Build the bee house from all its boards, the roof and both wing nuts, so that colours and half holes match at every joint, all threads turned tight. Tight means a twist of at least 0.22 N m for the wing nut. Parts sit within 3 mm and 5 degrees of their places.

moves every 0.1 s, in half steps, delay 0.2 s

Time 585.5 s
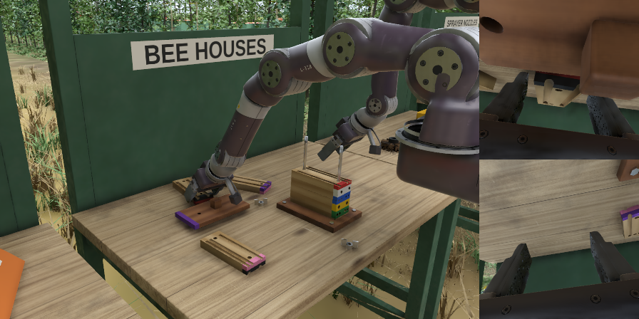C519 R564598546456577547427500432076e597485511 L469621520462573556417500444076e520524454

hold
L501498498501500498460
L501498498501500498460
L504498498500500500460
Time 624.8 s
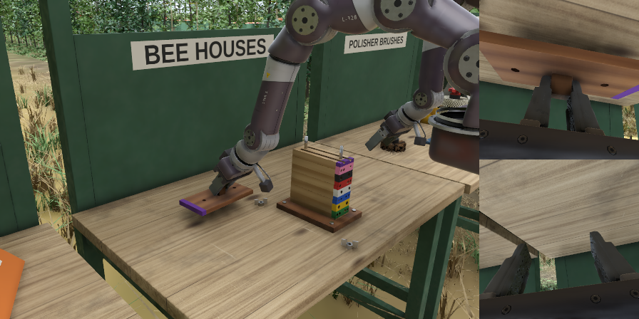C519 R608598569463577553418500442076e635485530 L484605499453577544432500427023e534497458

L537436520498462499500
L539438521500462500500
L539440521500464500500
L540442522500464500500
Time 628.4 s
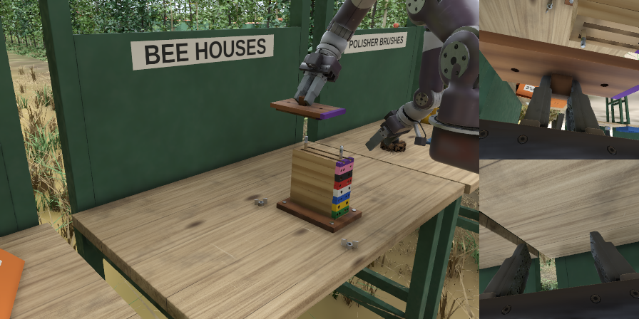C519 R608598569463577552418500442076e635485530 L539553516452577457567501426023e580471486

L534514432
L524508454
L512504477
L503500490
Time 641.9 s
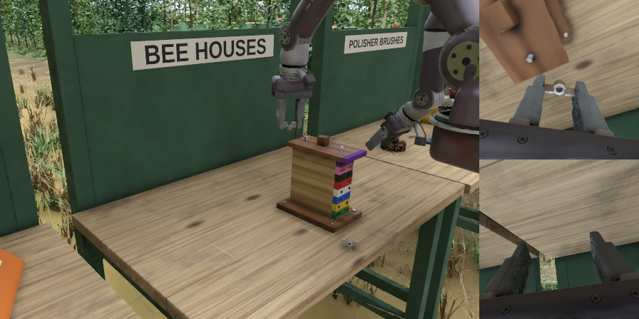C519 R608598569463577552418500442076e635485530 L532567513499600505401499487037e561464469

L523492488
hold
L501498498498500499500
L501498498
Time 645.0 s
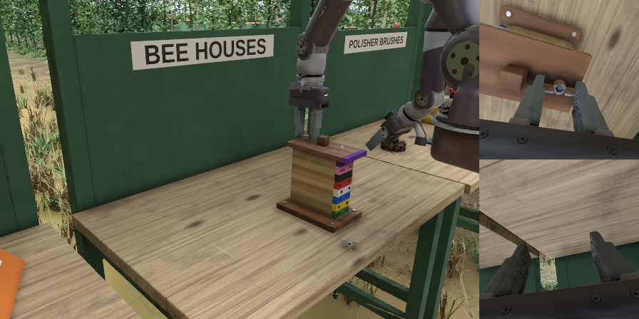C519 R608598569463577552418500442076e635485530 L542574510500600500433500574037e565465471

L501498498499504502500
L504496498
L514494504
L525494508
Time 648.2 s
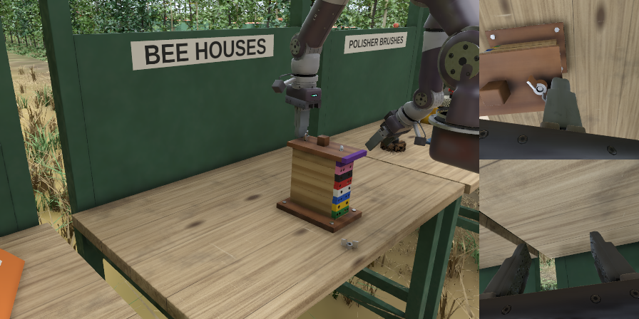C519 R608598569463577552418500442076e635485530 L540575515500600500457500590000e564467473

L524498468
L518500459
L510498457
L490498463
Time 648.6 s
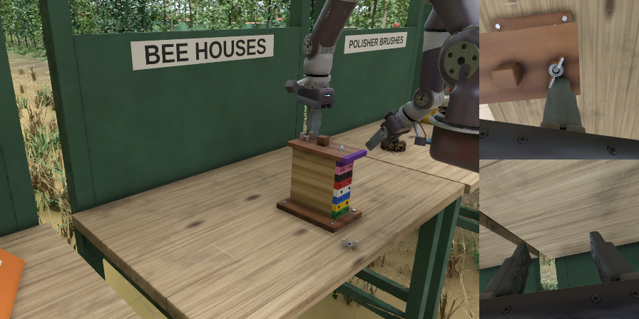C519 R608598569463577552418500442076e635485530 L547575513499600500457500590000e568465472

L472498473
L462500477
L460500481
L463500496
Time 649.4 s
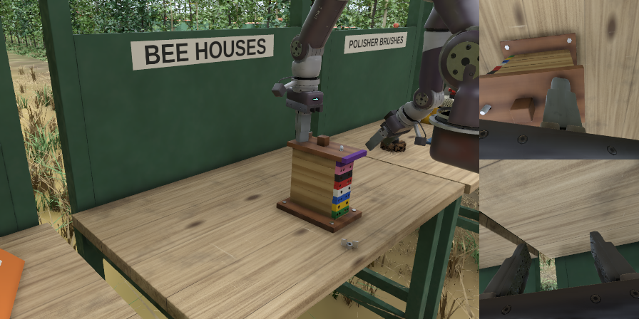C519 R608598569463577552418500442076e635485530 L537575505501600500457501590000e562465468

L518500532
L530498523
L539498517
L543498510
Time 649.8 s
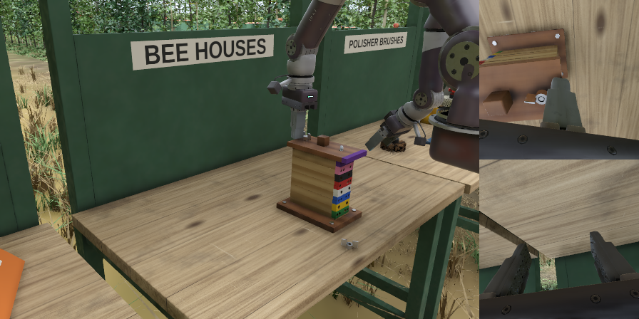C519 R608598569463577552418500442076e635485530 L536575513500600499457501590000e562468472

L539498501
L532498482
L523498467
L513498459
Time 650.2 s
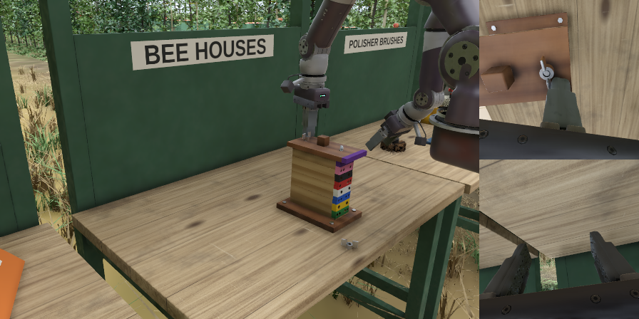C519 R608598569463577552418500442076e635485530 L545575515499600500457500590000e567467474

L504498458
L486498466
L469500474
L461500479
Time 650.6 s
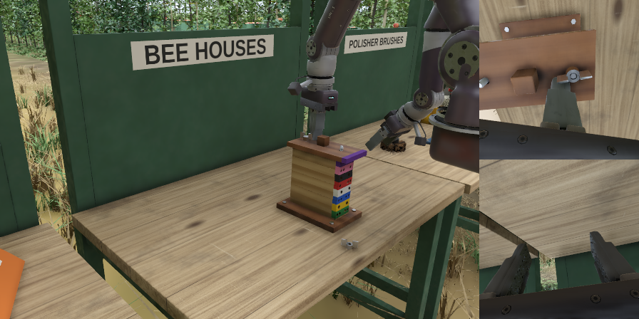C519 R608598569463577552418500442076e635485530 L548575508500600500457500590000e568463470

L459500482
L465500500
L471498520
L477496533
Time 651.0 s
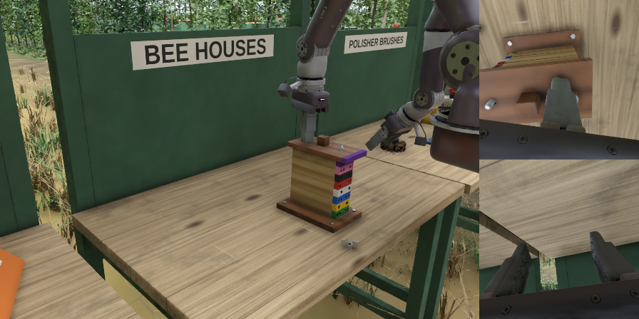C519 R608598569463577552418500442076e635485530 L540575504500600500457500590000e564463468

L483498539
L503500537
L522500530
L533498523
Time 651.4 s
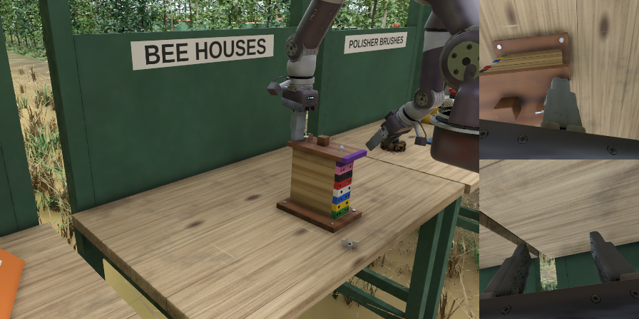C519 R608598569463577552418500442076e635485530 L535575510500600499457501590000e561467471

L542496516
L544498505
L536498494
L530498478
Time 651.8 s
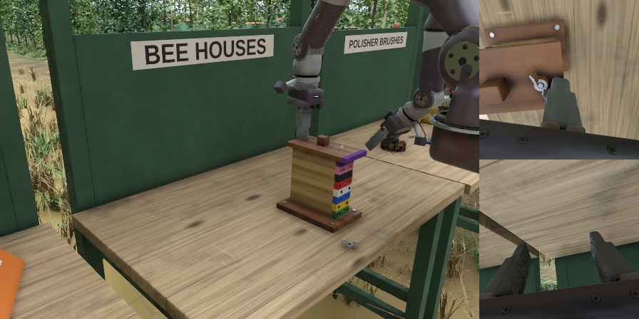C519 R608598569463577552418500442076e635485530 L541576515500600500457500590000e565468474

L522498464
L512500458
L499500460
L479498469
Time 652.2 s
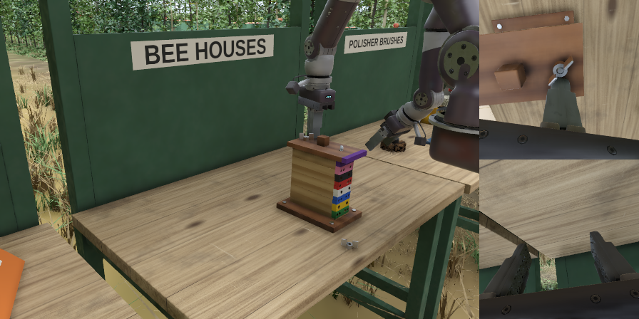C519 R608598569463577552418500442076e635485530 L547576512500600500457500590000e568465472

L466498475
L460498481
L459500487
L466500505
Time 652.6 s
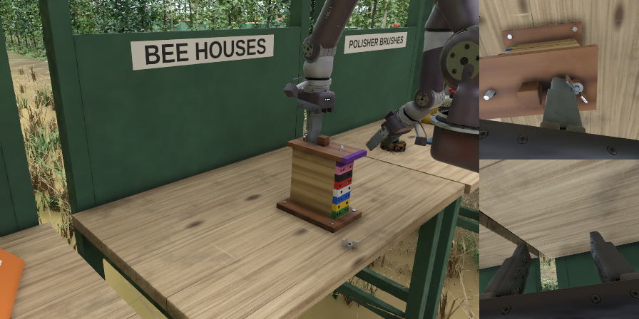C519 R608598569463577552418500442076e635485530 L544576505500600500457500590000e566463469

L474498524
L481498535
L488498539
L507498535
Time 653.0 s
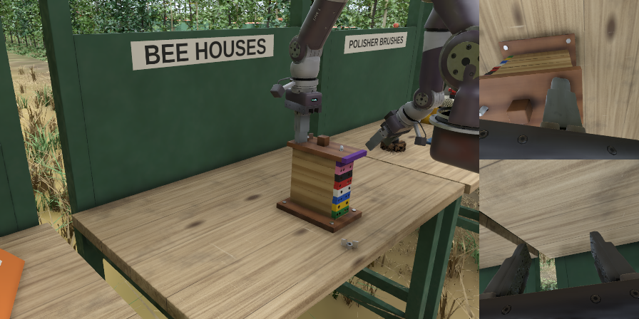C519 R608598569463577553418500442076e635485530 L537576506501600499457501590000e562466469

L526498527
L538498523
L542498519
L547498508
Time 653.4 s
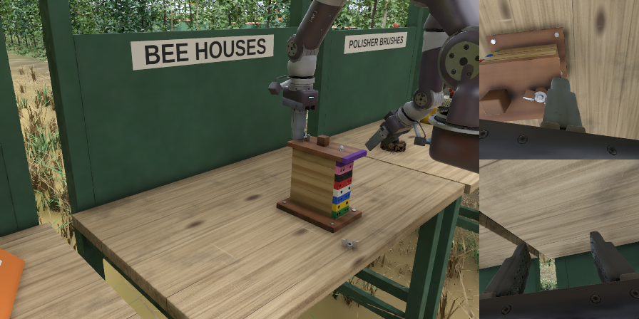C519 R608598569463577552418500442076e635485530 L537576513500600499457501590000e563468473

L542498493
L527498486
hold
hold
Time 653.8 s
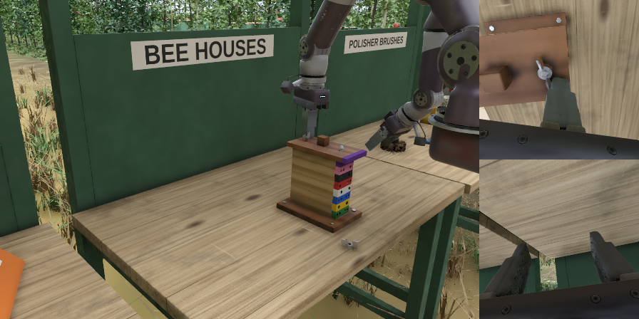C519 R608598569463577552418500442076e635485530 L544576516499600500457499590000e567467474

hold
L515480490
L514462488498498496500
L507444469499492497500
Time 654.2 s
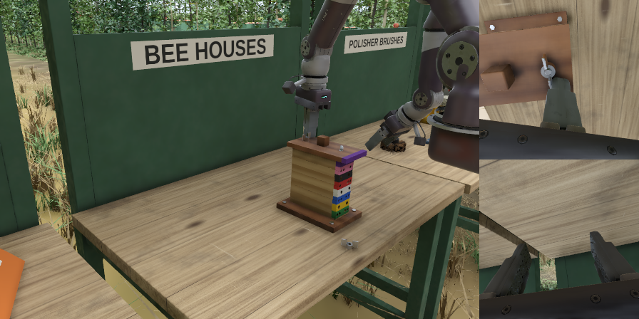C519 R608598569463577552418500442076e635485530 L544576515499600501457499590000e568466473

L498440445498484499510
L490452421498476499507
L486480407498470499514
L490506400498468499500
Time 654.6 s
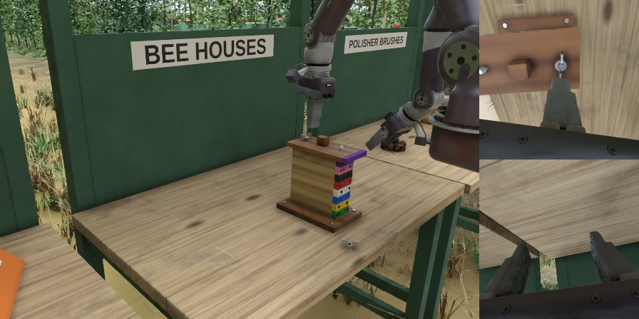C519 R609598569463577552418500442076e635485530 L545566510500600501452499587003e570459467

L499522401498468499513
L510538403499468497500
L516550409501468498511
L520560416502468497500
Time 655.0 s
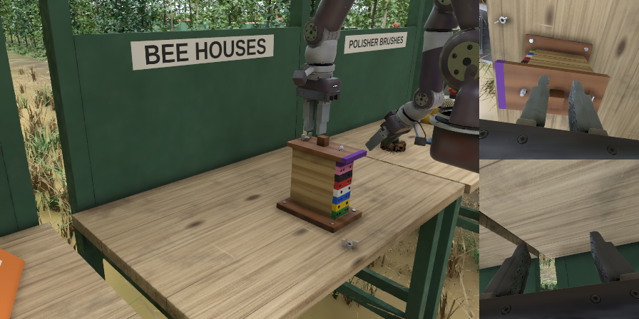C519 R608598569463577552418500442076e635485530 L543566490500600501433499574029e569453456

Re501500498 L524566426504468498512e462526500
L526572434504468498500
L526576441503470499505
L533580445501470498500
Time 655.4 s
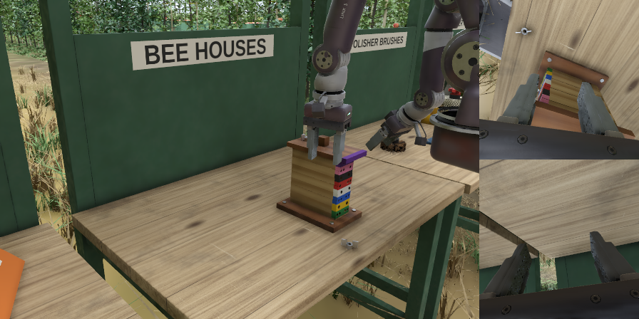C519 R608598569463577552418500442076e635485530 L547580472502600504417500555052e563457453

L540582449500472500500
L543584460499474502500
L542582469495476501500
L533562480492484502500
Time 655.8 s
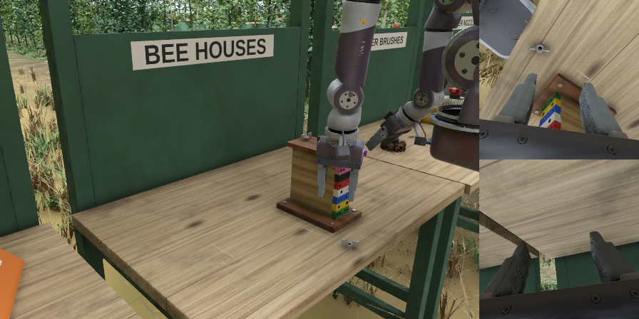C519 R608598569463577552418500442076e635485530 L553597461502600506406500535057e564472447

L525542490490492501500
L515520495
L507504497499500502500
hold
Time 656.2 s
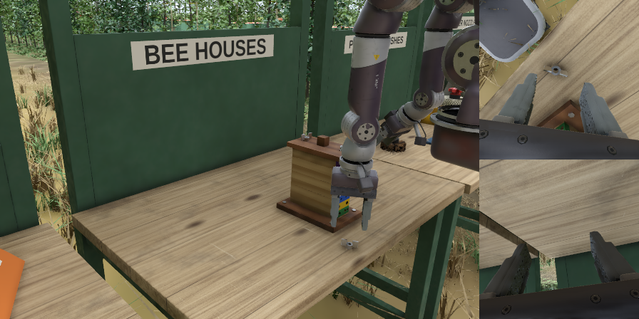C519 R608598569463577552418500442076e635485530 L560612456500600501403500523057e567485449

L501498498500500500500
L501498498
hold
L500500500
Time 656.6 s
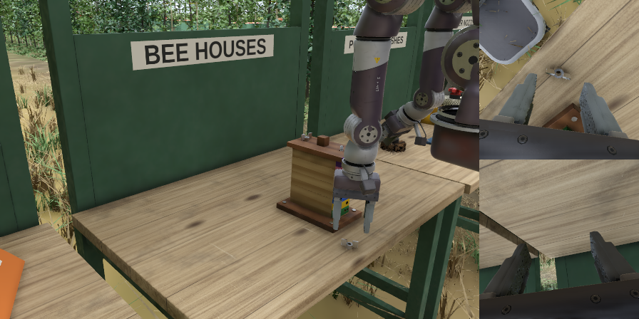C519 R608598569463577553418500442076e635485530 L561613456500600500403500523057e567486450

L501510498500506500500
L502520497500510500500
L502524497500510500500
L500524500500510500500
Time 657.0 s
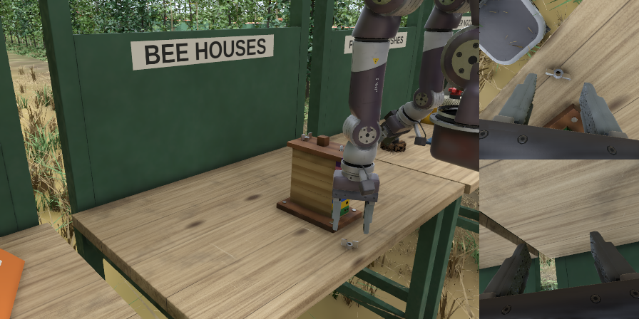C519 R608598569463577552418500442076e635485530 L561614456500600500403500525057e567487450

L503524499500508500500
L503524499502506501500
Re499500502 L504524498e487522511
L502518497e481516516
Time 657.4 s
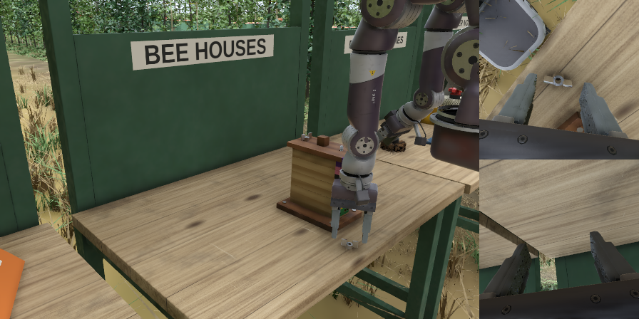C519 R608598569463577552418500442076e635485530 L561619456500600499405501532057e566493451

L503516502
hold
hold
L502498497500500500460
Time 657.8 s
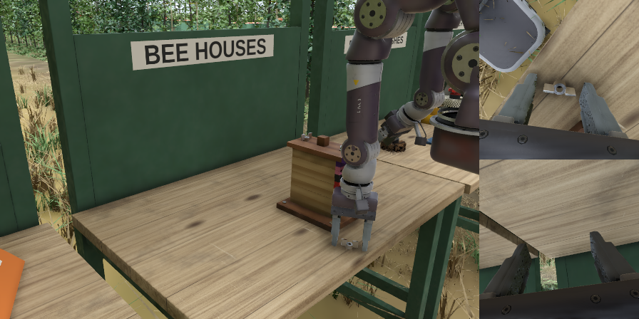C519 R608598569463577552418500442076e635485530 L561624456500600500406500533057e564497453

L501498498500500500460
L500498500500500500460
L501500498500500500490
L501500498500500500490
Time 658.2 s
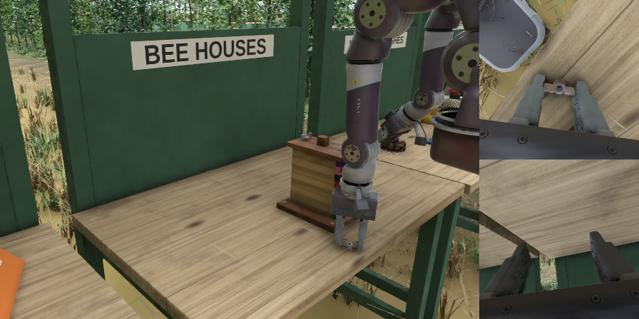C519 R608598569463577552418500442076e635485530 L561623456500600500405500533037e564497452

L501500498500500500490
hold
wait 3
L501482498
Re501500498 L501468498500496500500e495468504
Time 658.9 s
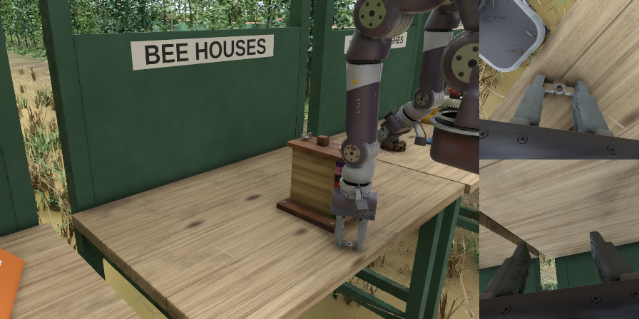C519 R608598569463577552418500442076e635485530 L561623456500600500405500533037e564497452

Re502500497 L500468500500484500500e489470510
L500474500500472500500
L500474500500466500500
L497468501500464500500
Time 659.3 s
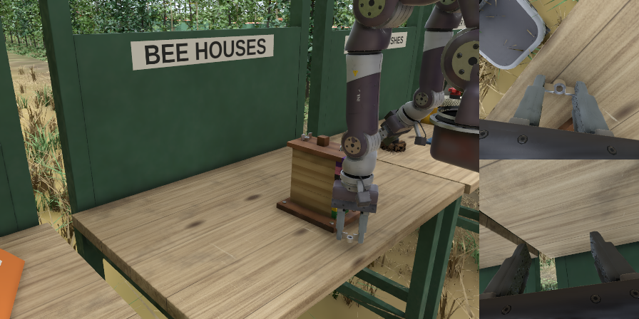C519 R608598569463577552418500442076e635485530 L561618456500600500404500527037e563491453

L497466501500464500500
L496464502500464500500
L492460505501464498500
L492460505501464498500
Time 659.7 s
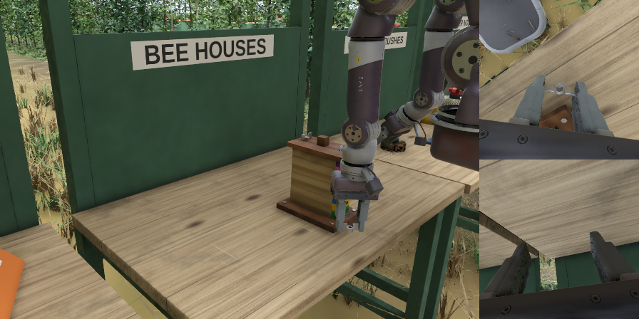C519 R608598569463577552418500442076e636485530 L560612456500600500400500501037e565485452

L492460505500466500500
L490460508500466500500
L489460510500464500500
L488458509500464500500
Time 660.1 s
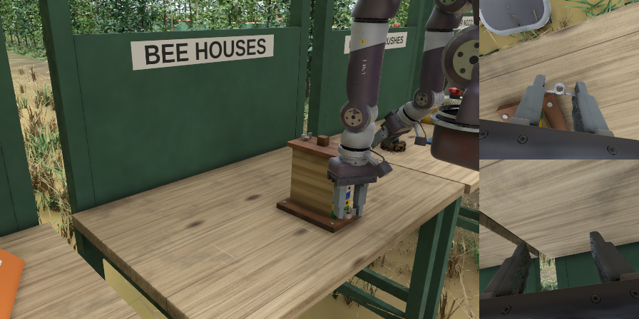C519 R608598569463577552418500442076e636485530 L558603458500600500404500474037e565477450

L488458512500464500500
L487458513500464500500e504468498
L488458516500464500500
L486458515498464499500
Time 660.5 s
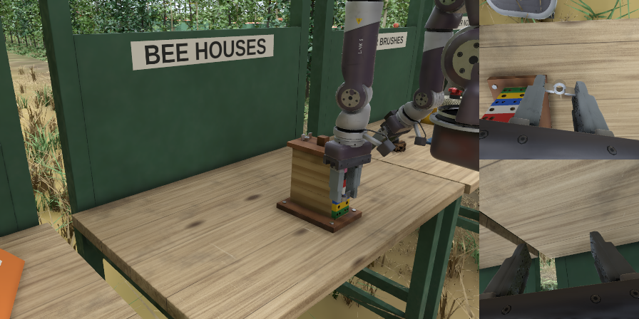C519 R608598569463577552418500442076e636485530 L555594460500600501415500448037e562467453

L487458518500464500500
L488460521500464500500
L490460524501464498500
L492460525501464498500
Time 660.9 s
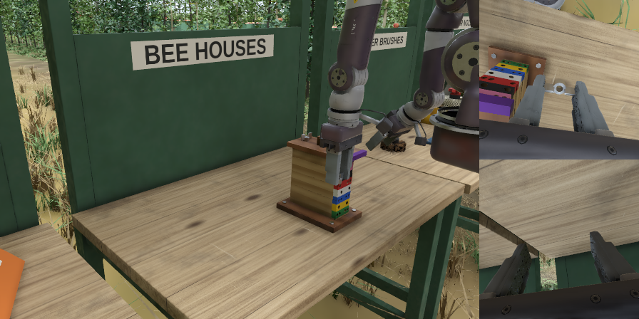C519 R608598569463577552418500442076e636485530 L552585464500600500432500426037e566460450

L493462526500464500500
L497462528500464500500
L500464531500464500500
L504468533501464498500
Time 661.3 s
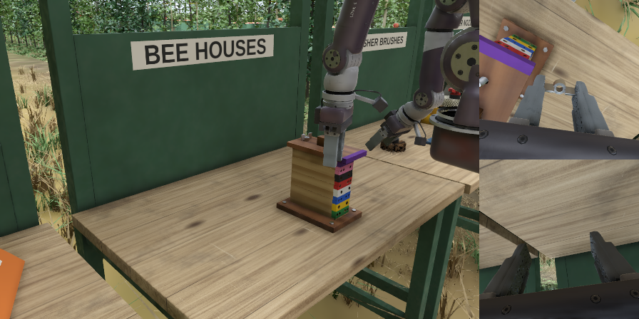C519 R608598569463577552418500442076e636485530 L550576470500600500455500411037e570455449

L508472533501464498500
L513474536502466501500
L519476538500464500500
L523480535501464498500
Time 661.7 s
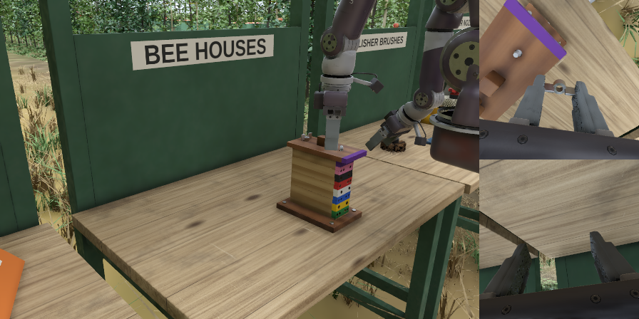C519 R608598569463577552418500442076e636485530 L551569477500600500482500402037e573452449

L527486533501464498500
L528490531501466498500
L525492525500474500500
L517496515502484501500
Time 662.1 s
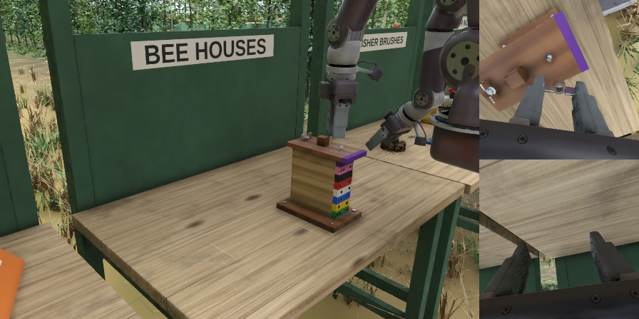C519 R608598569463577552418500442076e636485530 L555565485500600500509500400037e577451451

L509498505503492499500
hold
L501498498
hold
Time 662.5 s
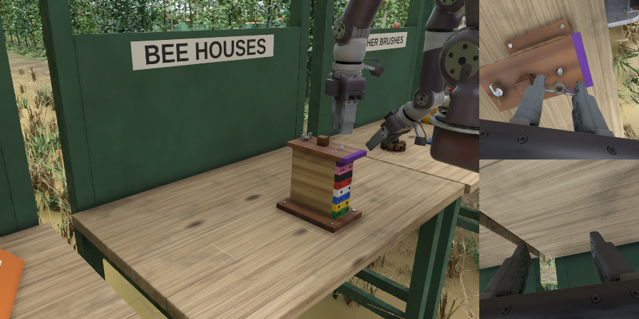C519 R608598569463577552418500442076e636485530 L559564489500600500523500403037e579451452

L501502498
L502514497
L504528498
L504534498
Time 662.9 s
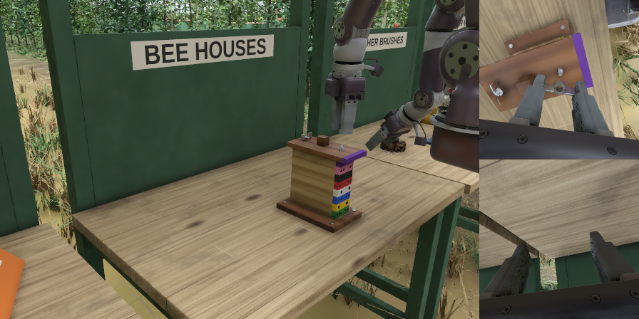C519 R608598569463577552418500442076e636485530 L559565489500600500523500403037e579451452

L503532499
L501522498
L499510497
L499504497
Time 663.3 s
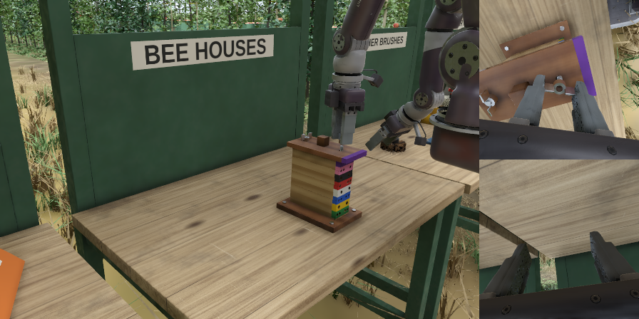C519 R608598569463577552418500442076e636485530 L560572489500600500523500403037e577455457

L498506496
L499506497
L501506498
L501506498
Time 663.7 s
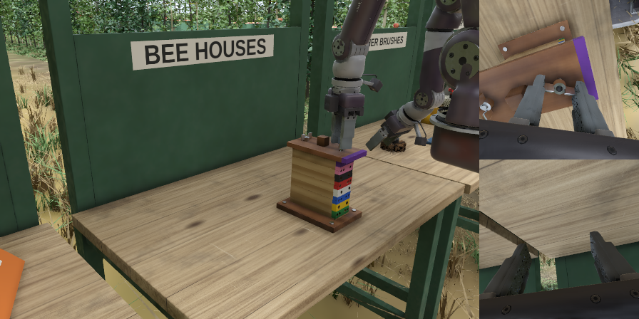C519 R608598569463577552418500442076e636485530 L559574489500600500523500403037e576456458

L501506498
hold
hold
L501506498500544500500
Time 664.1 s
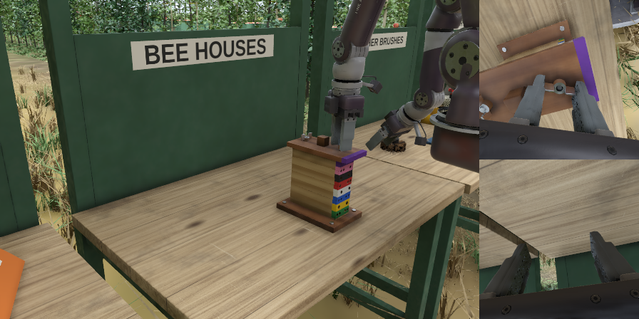C519 R608598569463577552418500442076e636485530 L559574489500600500523500403037e576457458

L501506498499590502500
L501506498499606502500
L500504496500608500500
L500504496500608500500
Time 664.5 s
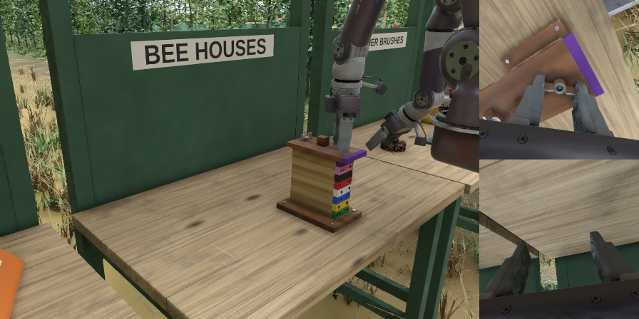C519 R608598569463577552418500442076e636486530 L559574489500600500490500400037e576457458

L500504496499600502510
L499504495500562500509
L499502495500522500500
hold
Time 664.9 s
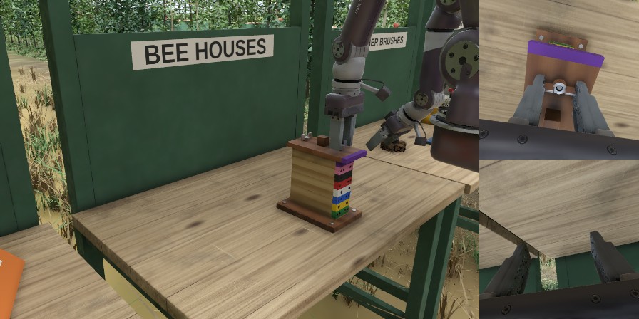C519 R608598569463577552418500442076e636485530 L560575489500600500422500437047e576457459

L502498501
L495496511
L489496522
L486498522
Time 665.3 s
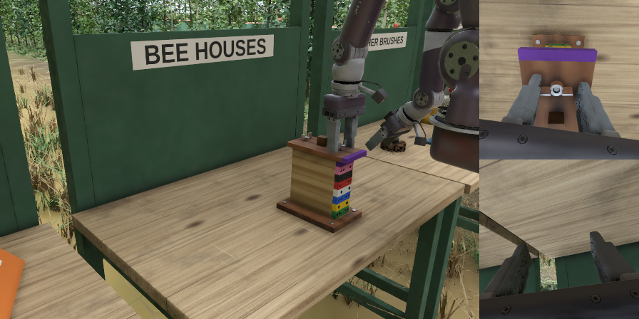C519 R608598569463577552418500442076e636485530 L559575489500600500416500445046e575457459

L487498518
L493498508
L500498500
hold
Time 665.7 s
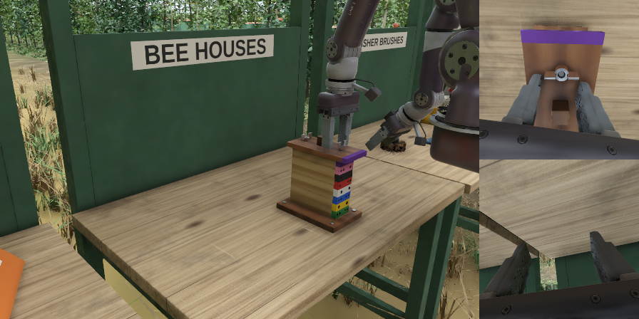C519 R608598569463577552418500442076e636485530 L556575494500600500416500445046e574459461

hold
L501498498502500501460
L500500500500500500460
L501500498500500500460
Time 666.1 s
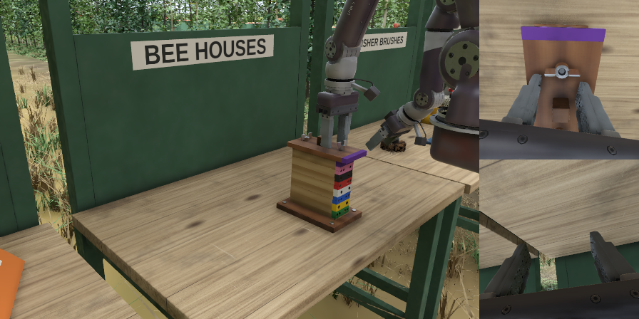C519 R608598569463577552418500442076e636485530 L556575494500600500417500445046e574459461

hold
L504498498
L517498506
L531498510
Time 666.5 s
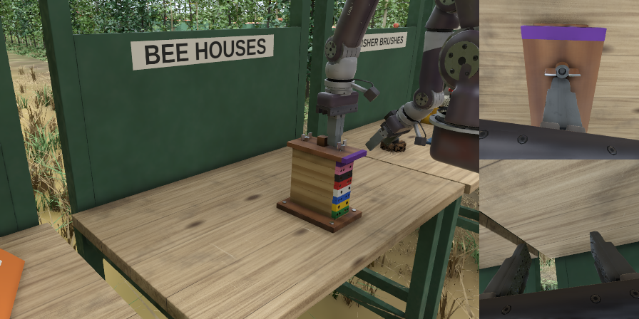C519 R608598569463577552418500442076e636485530 L556575494500600500417500445000e574459461

L535498496
L532498478
L527500467
L524500461
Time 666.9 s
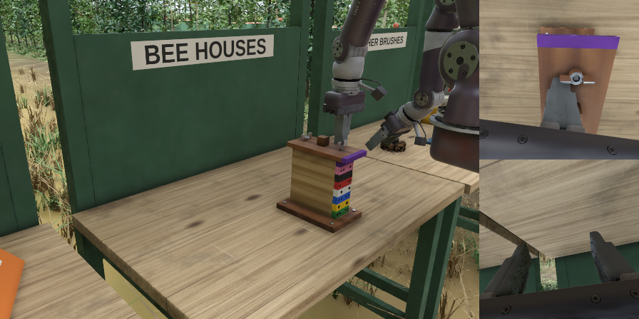C519 R608598569463577552418500442076e636485530 L561575495500600500417500445000e577458462

L512498461
L494498464
L478500468
L469500474
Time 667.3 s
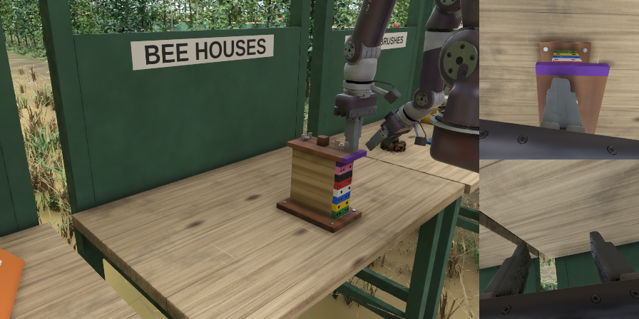C519 R608598569463577552418500442076e636485530 L566575488500600500416500445000e579456458

L463498487
L463498503
L470500519
L474500531
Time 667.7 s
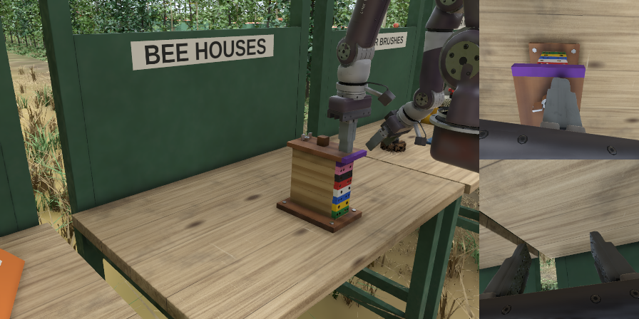C519 R608598569463577552418500442076e636485530 L560575483500600500416500445000e575456455

L480498537
L489498538
L509498531
L528498527
